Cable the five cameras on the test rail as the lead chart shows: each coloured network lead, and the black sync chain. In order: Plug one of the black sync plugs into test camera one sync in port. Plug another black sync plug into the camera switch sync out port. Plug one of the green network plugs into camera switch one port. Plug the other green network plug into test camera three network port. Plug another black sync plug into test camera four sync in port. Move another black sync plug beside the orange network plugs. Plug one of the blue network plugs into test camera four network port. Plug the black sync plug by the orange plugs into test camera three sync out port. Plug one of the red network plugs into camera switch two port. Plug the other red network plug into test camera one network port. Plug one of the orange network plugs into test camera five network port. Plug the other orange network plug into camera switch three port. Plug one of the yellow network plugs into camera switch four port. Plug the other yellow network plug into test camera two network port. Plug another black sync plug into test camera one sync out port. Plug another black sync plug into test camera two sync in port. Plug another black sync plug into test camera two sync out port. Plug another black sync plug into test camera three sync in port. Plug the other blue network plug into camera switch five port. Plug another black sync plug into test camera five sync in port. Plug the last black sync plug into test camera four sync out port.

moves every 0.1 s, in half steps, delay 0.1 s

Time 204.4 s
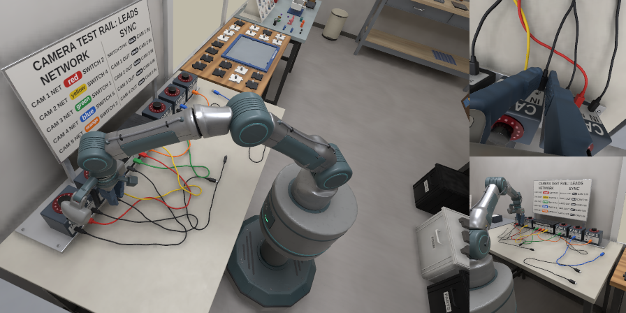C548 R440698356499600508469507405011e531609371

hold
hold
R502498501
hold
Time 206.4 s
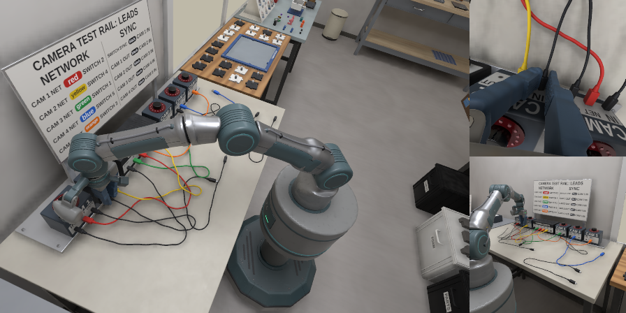C548 R434702358500600508468507406011e525618372

R495498504500498504500
R499498502500498504510
R499498502501498503504
R499494502
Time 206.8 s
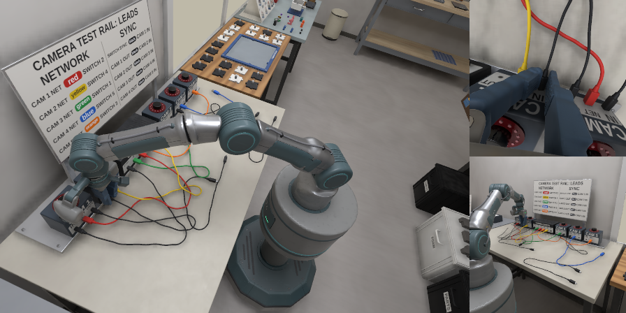C548 R434702358499600508468507405012e526617372

R503482504
R507468504499498502519
R528454508497486501500
R550450513496472500500
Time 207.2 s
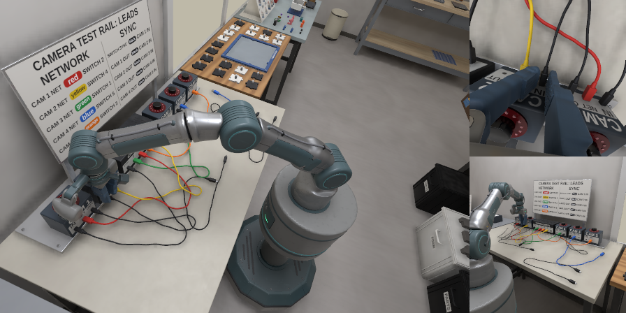C548 R435698359498600507470507405015e527615372

R566460521495454502500
R572480527493440501500
R570492530490432497500
R564498529491432495500
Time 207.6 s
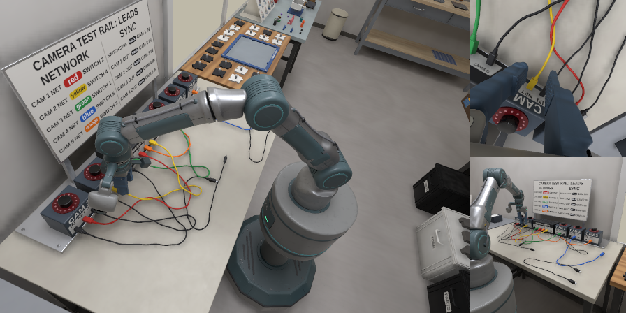C548 R449692363496600502508502400034e539597377

R561500525491432495500
R559498524492432494500
R556496523494432495500
R554498522495430493500
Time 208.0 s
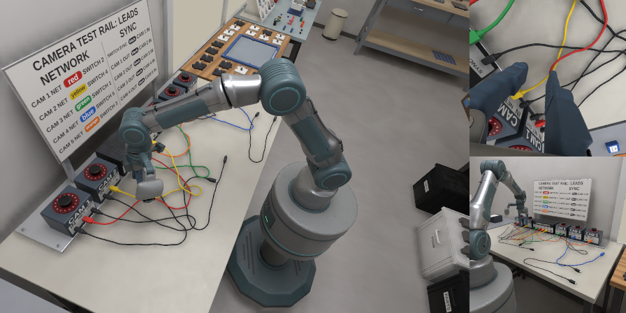C548 R462692369500600494557495418034e547588382

R554498522496430491500
R553500523496432491500
R553498523496432491500
R553498523498432490500
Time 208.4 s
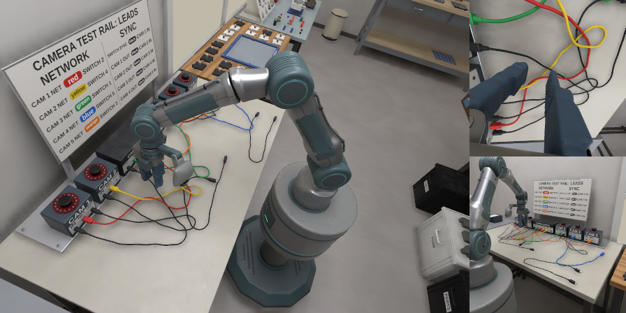C548 R473692374509599493590489458034e551585385

R551498523500432491500
R550500524501432489500
R552500525503432490500
R554498526503432490500
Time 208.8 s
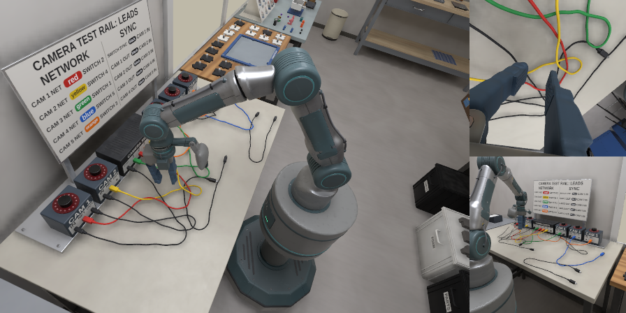C548 R484693379518598499598482508034e554582386

R554496526505432491500
R553498528506432492500
R555498529506432492500
R557498530508432493500
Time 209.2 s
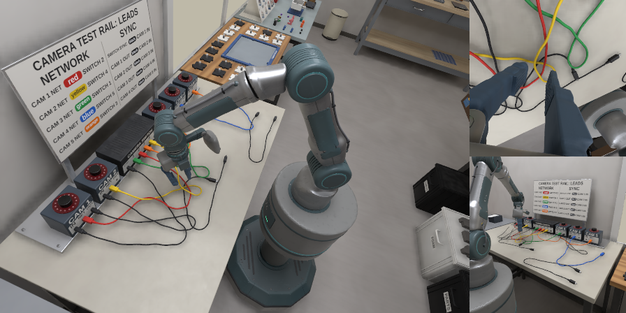C548 R495693385521597513580475555034e560578385

R561500530507432495500
R565502532509432496500
R564508534508438497500
R557516533508446497500
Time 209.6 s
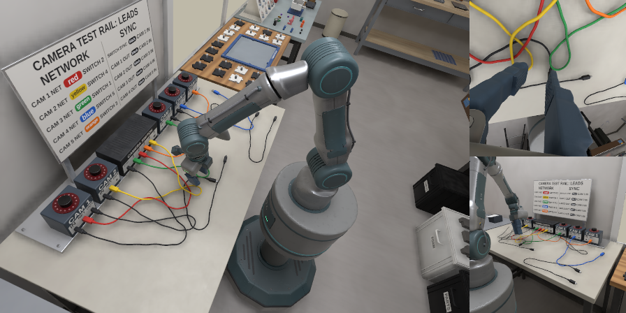C548 R509693391514595528541469586034e571572384

R542528527505464498500
R526534518503480499500
R513522509
hold
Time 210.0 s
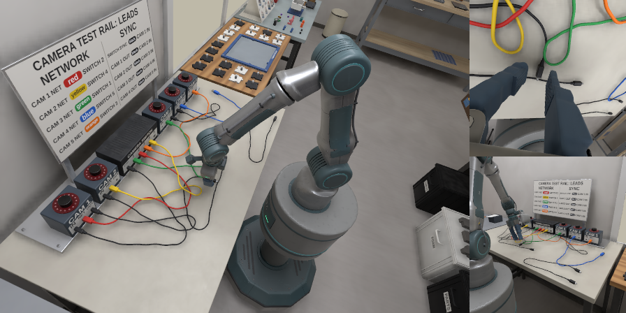C548 R517700396508594533519466592034e576570385

hold
hold
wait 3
R500500500
hold
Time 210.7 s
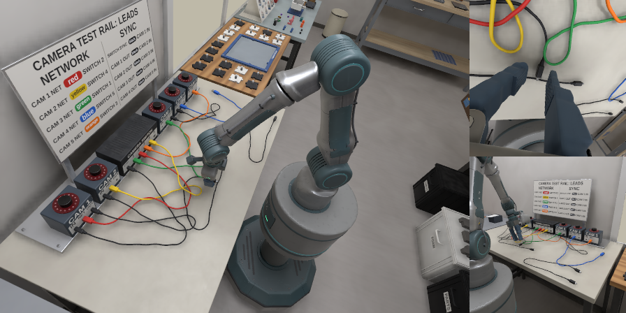C548 R517700396508594533519466592034e576570385

hold
hold
R501512503500500500482
R502526505
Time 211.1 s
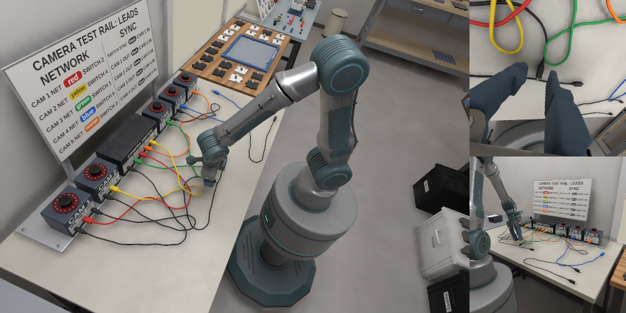C548 R516700396508594533519466592034e576570385

R499530506
R502526505501500503500
R503520504
R503514504
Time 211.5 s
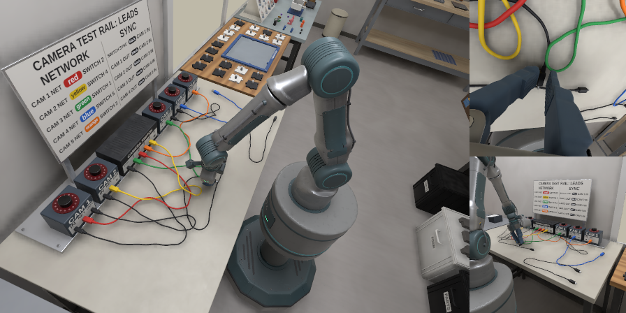C548 R516707398507594534520466592016e571572384

R500510504
R503508504
R502506501
R503508499
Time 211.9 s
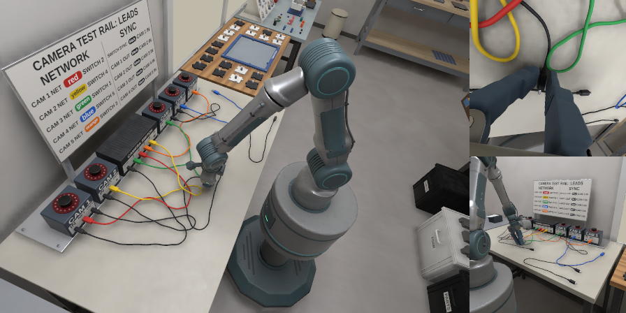C548 R516709398507594534520466592016e569573384

hold
hold
hold
R504508502504500497500
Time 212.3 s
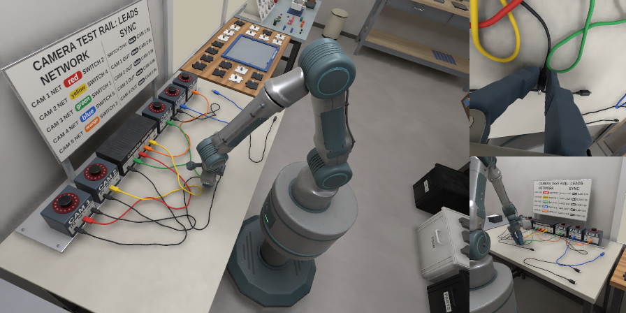C548 R516709398506594534520465592016e569573384

R504506502509500496484
hold
hold
hold
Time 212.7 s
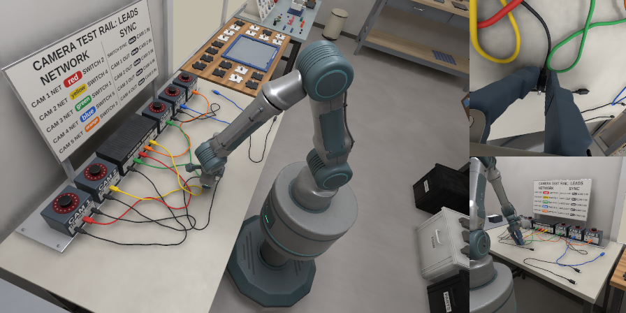C548 R516709398507592538519461590013e568574383

hold
hold
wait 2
R513488489
R525472475
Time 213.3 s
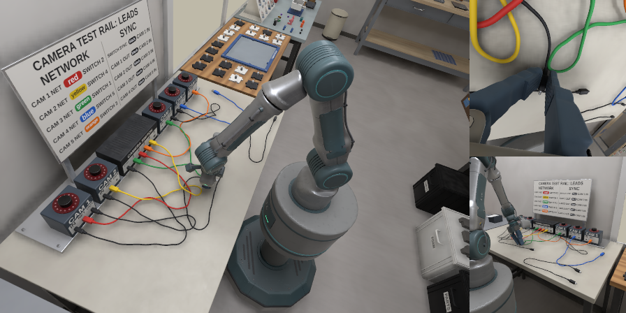C548 R516709398507592538519461590011e568574383

R541470456
R551478441
R558488433
R559496431
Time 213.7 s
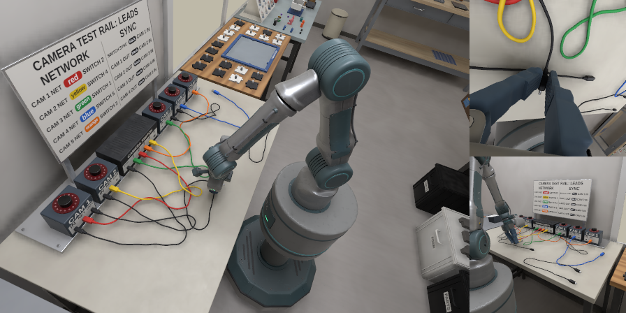C548 R524704389507592538519461590011e576571380

R554498436
R547496446
R528484467
R510468489498502499500
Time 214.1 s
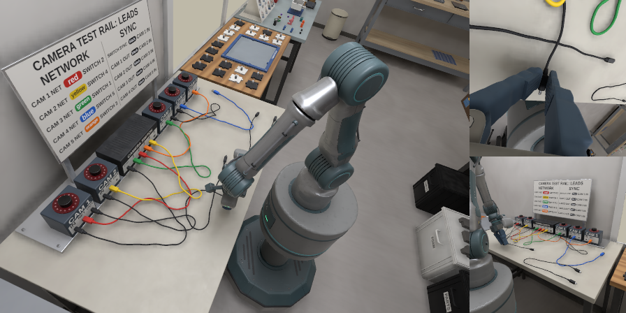C548 R535704375507592539519461590011e582569375

R491446500498514499500
R477434501498530499500
R453444500498548499500
R433466499497564501500
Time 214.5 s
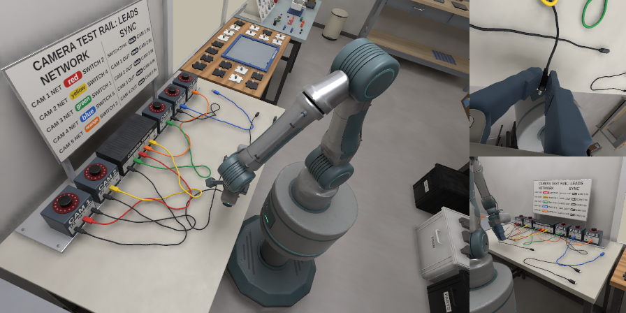C548 R534693374512592536529462588011e587567378

R427484498499570502500
R431494498499572502500
R438498497498570504500
R440498498497570505500
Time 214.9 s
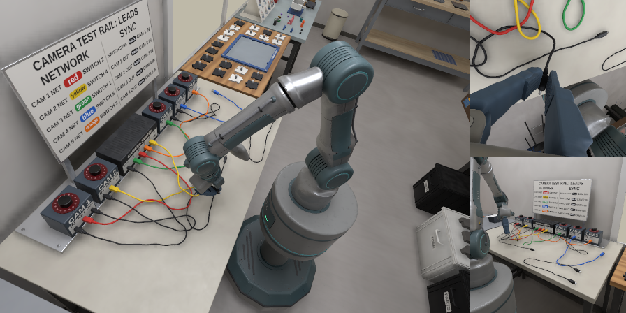C548 R519689373527593525569463563011e574572378

R443498497498570504500
R446498496498570504500
R446498496500570504500
R446498496500570504500
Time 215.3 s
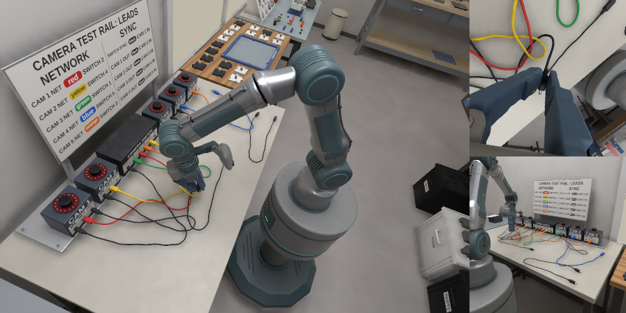C548 R506689372534594508592465519011e563577381

R446500496500570504500
R446498496502570505500
R445498498502570505500
R443498497500570504500
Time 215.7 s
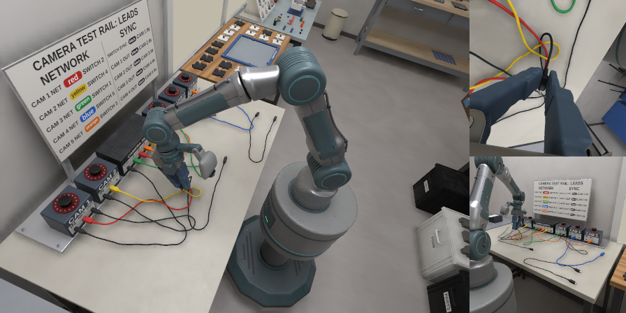C548 R493689371531595491589468468011e556581385

R443498497501570503500
R441498496503570504500
R440498498503570504500
R437496499503570504500
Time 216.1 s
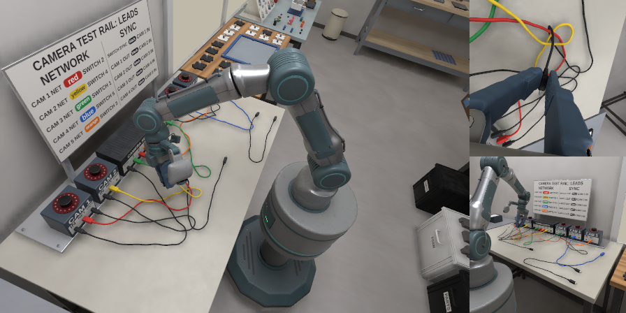C548 R480689371521595479560470426011e551584388

R435498500503570504500
R431500498504570502500
R426504499504570502500
R422512502504570502500
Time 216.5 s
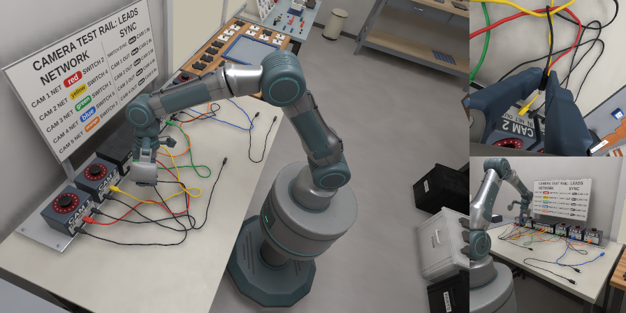C548 R465689371507596474514473405011e548587389

R423526505504562502500
R429542506504550502500
R449548507502528501500
R469544507501510503500
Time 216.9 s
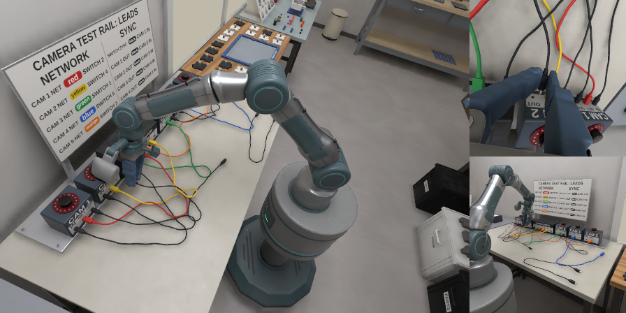C548 R449695372496597476469476408011e539595389

R488526505
hold
R503496499
hold
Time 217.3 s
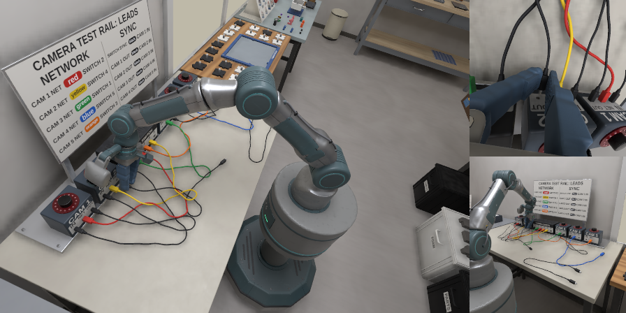C548 R444702373494597476466476409011e535600389

hold
hold
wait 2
R499498502
R497496505502498501500
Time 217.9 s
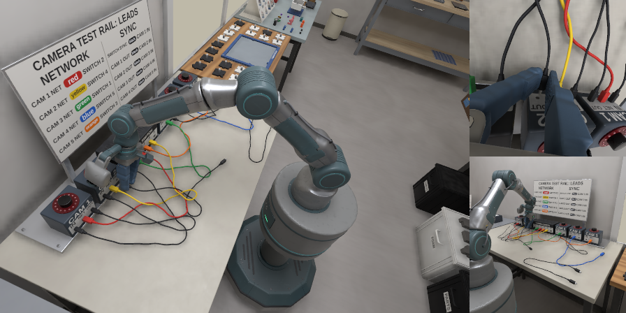C548 R444702372494597476466476409011e535600389

R495496506
R494496503
R494498503
R494498503
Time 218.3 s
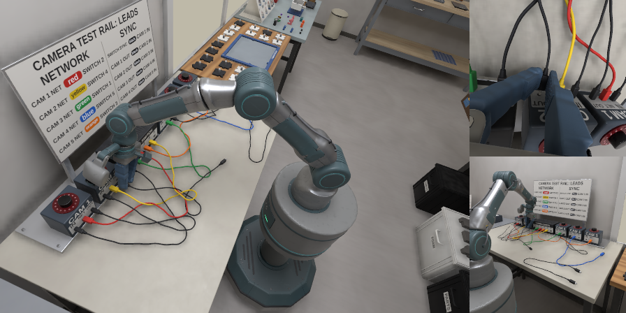C548 R442701373494597477467476409011e535601389

R494498503
R494498503499500502500
R489496503
R488494505
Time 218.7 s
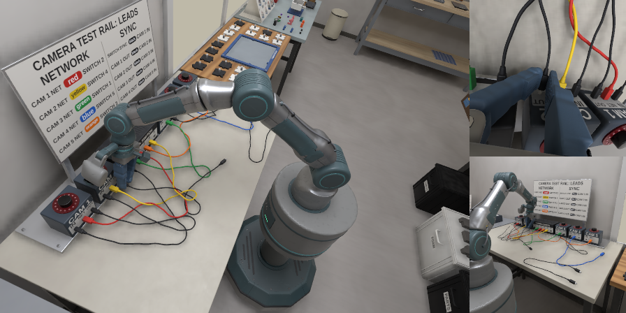C548 R441702374494597477467476409011e533602390

R488492505
R483492507
hold
R502498501500500500500
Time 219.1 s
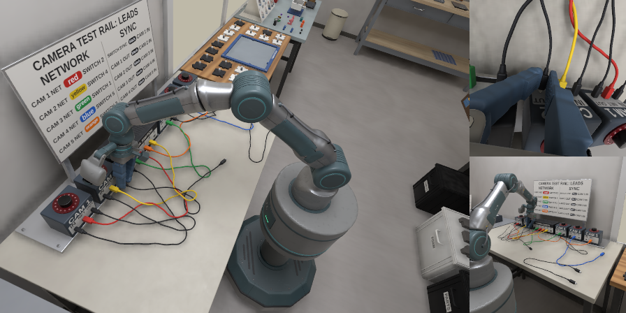C548 R441702374495597476466476409011e532604390

R503498499501500503500
hold
hold
hold
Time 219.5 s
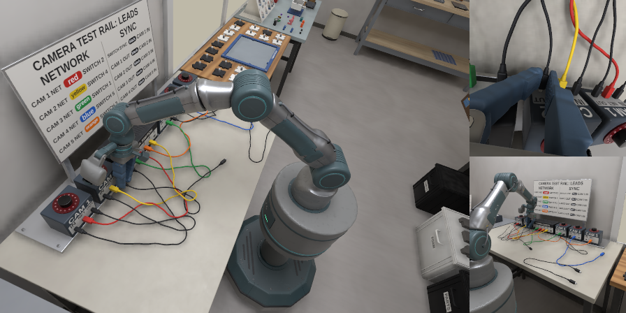C548 R441702374494597477466476409011e533603390

hold
R502496501
R498496504502500505500
R494496503503500508500
R491496504503500511500
R488496505503500511500
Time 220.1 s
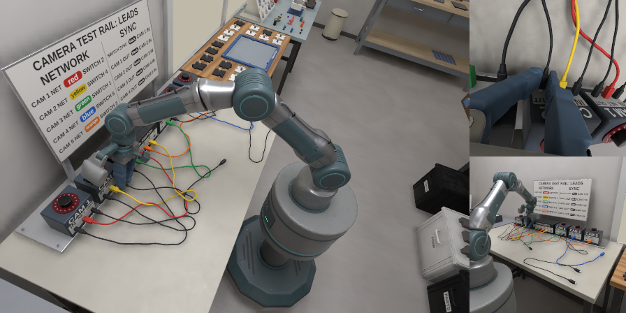C548 R441702374491597478467476409011e534602390

R488496505503500511500
R487496507503500511500
R486496506500500504500
R487494507498500495500
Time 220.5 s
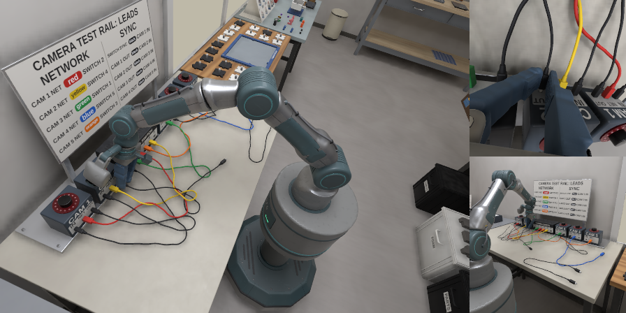C548 R441702374487597479468476408011e535600389

R488492505497500492500
R488492505496500491500
R491492504495500493500
R491494504497500496500
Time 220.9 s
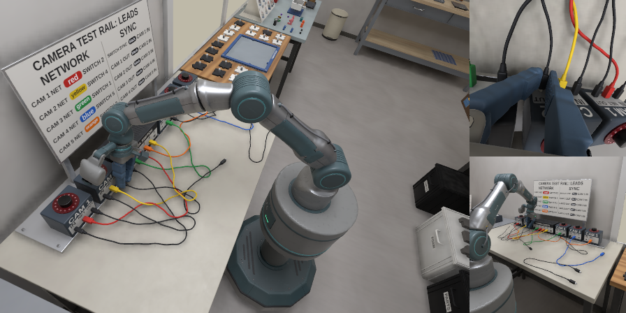C548 R441702374496597476466476409011e532604390

R490494506500500504500
R490496506502500510500
R490496506503500511500
hold
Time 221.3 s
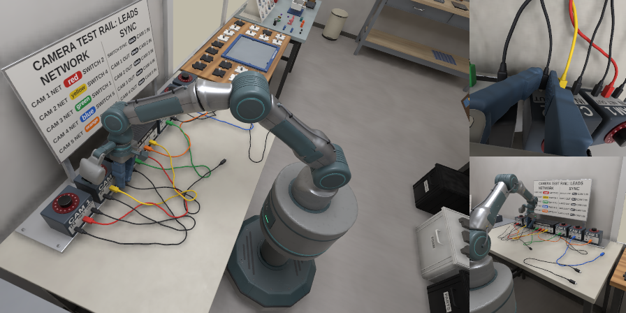C548 R441702374495597476466476409011e532605390

hold
hold
R490496506503500508500
R488496505504500514500
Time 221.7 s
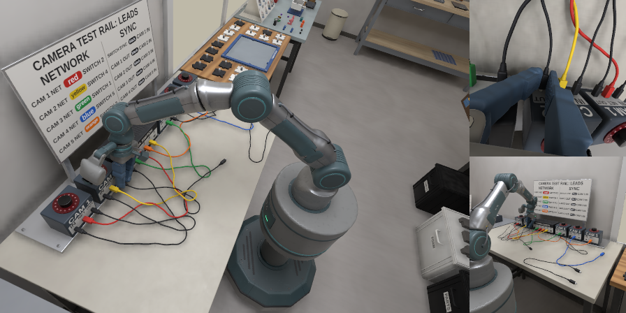C548 R440702374494597477467476409011e532604390

R487498507504500514500
R487498507504500514500
R486498506505500516500
R486498506504500514500
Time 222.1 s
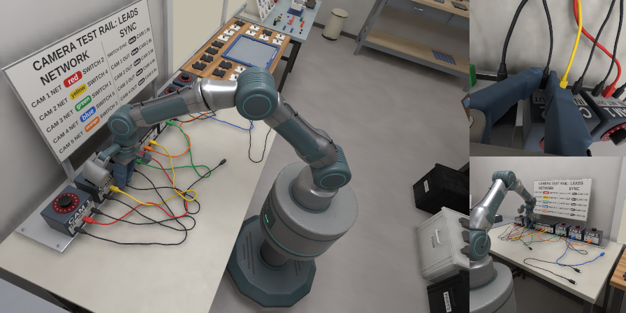C548 R440702374487597479468476408011e535601389

R487496507501500503500
R488494505497500492500
R488492505495500488500
R491492504495500488500
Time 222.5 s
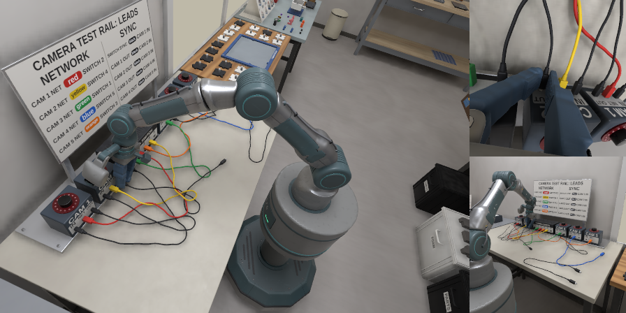C548 R440702374490597479467476408011e534601389

R491494504494498490500
R493494505495498493500
R493496505499500502500
R494498503502502505500
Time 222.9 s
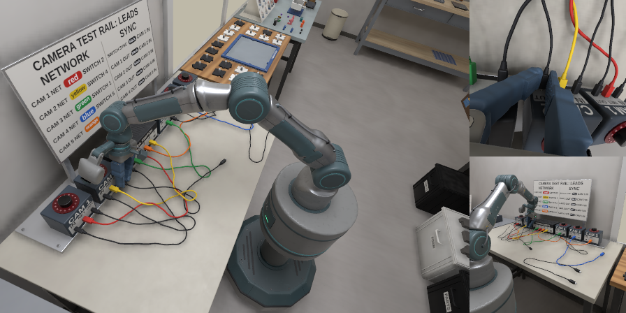C548 R440701374496597476467476409011e531605390

R494498503503500508500
R494496503502500505500
R494496503
hold
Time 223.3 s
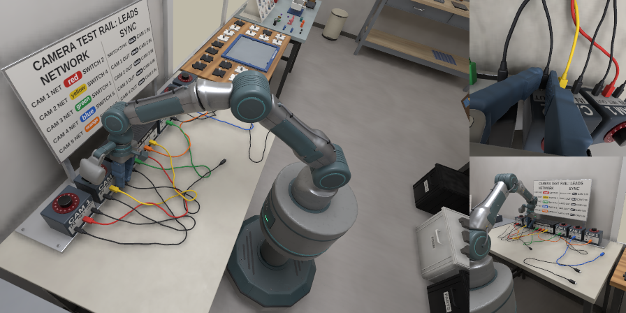C548 R440702374495597477467476409011e532604390

R494496503500500504500
R491498504502500510500
R490498506504500514500
R488500505507500517500
R486500506506500519500
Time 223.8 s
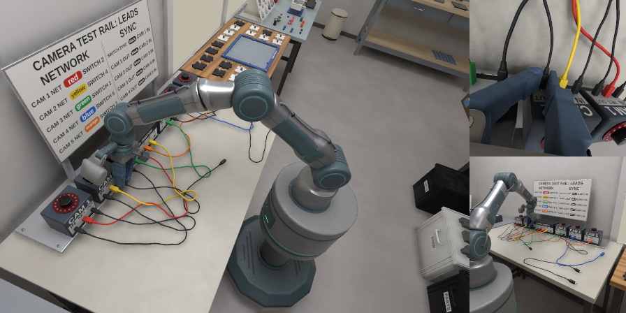C548 R440702374491597478468476409011e533602390

R486500506505500516500
R486500506504500514500
R486498506501500503500
R488496505496500491500
